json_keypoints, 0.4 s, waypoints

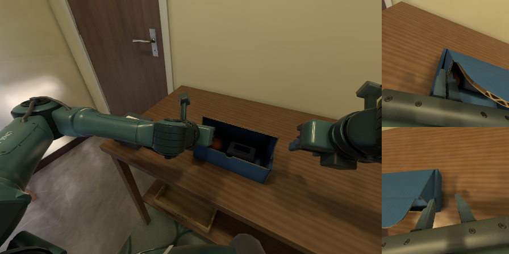R 423 -153 157, 59 5 -81, 3 -100 -4, 41. L 484 103 101, 83 -14 -54, -11 -99 8, 2. Base. Head 18 39. Camera 111 26 420, 74 23 -63, 30 -95 0
{"right": {"points": [353.1, -158.5, 253.9, 422.5, -122.4, 158.1, 424.3, -182.9, 155.6]}, "left": {"points": [384.3, 119.1, 166.0, 482.5, 91.6, 101.8, 484.9, 113.6, 99.9]}, "base": [0.0, 0.0, 0.000], "head": [0.306, 0.680]}

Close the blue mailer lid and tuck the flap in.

{"right": {"points": [399.0, -172.0, 285.4, 439.6, -113.9, 180.9, 461.9, -189.2, 177.3]}, "left": {"points": [385.5, 120.0, 165.8, 483.5, 93.2, 101.1, 485.7, 113.5, 99.3]}}
